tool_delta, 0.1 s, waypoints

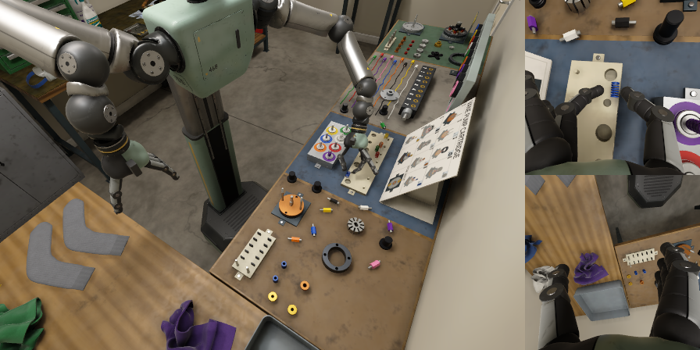R -321 522 384, 0 100 0, 68 0 73, 126, tips 0 -75 145, 23 74 147, 0 74 147, -23 74 147. L 306 859 696, -18 78 -60, -85 18 49, 24, tips 0 21 145, 23 -102 130, 0 -20 147, -23 -98 134. Base. Camera 1789, -5 78 62, 100 6 0

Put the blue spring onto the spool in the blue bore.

R500500500500500500500 L496502505500500501502t500501500i500500500m500499500r500493494 B500499500
